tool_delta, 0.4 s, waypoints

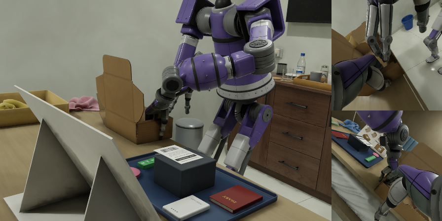R 60 323 1264, -14 98 -16, -65 -21 -73, 96, tips 15 -12 123, 21 106 124, 4 106 126, -13 106 121. L -5 391 1185, 8 99 -12, 59 -15 -79, 3, tips 15 -41 123, 17 -58 124, 5 -59 122, -12 -59 120. Base. Camera 417, 1 25 97, 100 -4 0

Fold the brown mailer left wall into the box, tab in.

R499499510500500500500t500501500i501500500m500500500r500500500 L500501506500500500497t505465479i503520491m500508496r500504499 B500500500
